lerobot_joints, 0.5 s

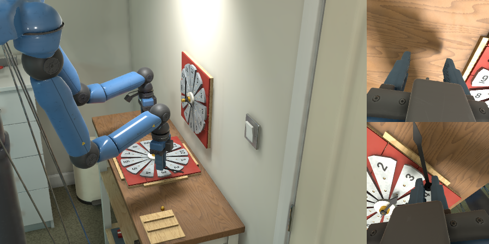R joints -21 10 95 0 -105 60, 467 -68 85, 0 -1 -100, -63 -77 1, 15. L joints 16 18 80 0 -98 -16, 526 347 62, 0 0 -100, 0 -100 0, 59. Torso joints 770. Base. Camera 23 -1550 1106, 30 83 -47, 94 -33 1
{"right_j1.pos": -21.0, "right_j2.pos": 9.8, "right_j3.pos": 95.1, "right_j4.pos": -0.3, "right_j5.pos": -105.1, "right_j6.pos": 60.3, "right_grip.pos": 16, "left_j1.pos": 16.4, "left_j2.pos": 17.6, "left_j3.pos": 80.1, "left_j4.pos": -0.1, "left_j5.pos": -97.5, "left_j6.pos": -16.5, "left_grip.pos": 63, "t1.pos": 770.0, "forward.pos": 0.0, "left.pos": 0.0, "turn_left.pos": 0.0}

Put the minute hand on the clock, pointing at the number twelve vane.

{"right_j1.pos": -34.2, "right_j2.pos": 22.6, "right_j3.pos": 76.7, "right_j4.pos": -0.1, "right_j5.pos": -99.1, "right_j6.pos": 40.6, "right_grip.pos": 7, "left_j1.pos": 16.4, "left_j2.pos": 17.5, "left_j3.pos": 80.2, "left_j4.pos": 0.0, "left_j5.pos": -97.6, "left_j6.pos": -16.5, "left_grip.pos": 63, "t1.pos": 769.9, "forward.pos": -0.1, "left.pos": 0.0, "turn_left.pos": 0.0}
